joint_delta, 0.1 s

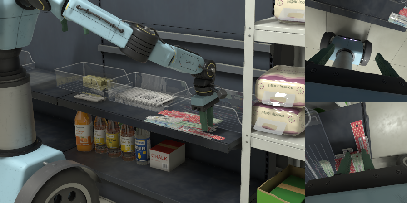R joints 37 53 -54 54 68 -62 -96, 442 -541 35, 7 -5 -100, -100 -5 -7, 29. L joints 88 6 -83 112 91 -97 107, 287 -50 355, 0 0 -100, 0 -100 0, 110. Torso joints 34. Camera -956 -1504 678, 72 62 -31, 65 -76 -3

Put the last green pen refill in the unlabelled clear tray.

R526509458537460466570492 L499500499500499501500500 T501
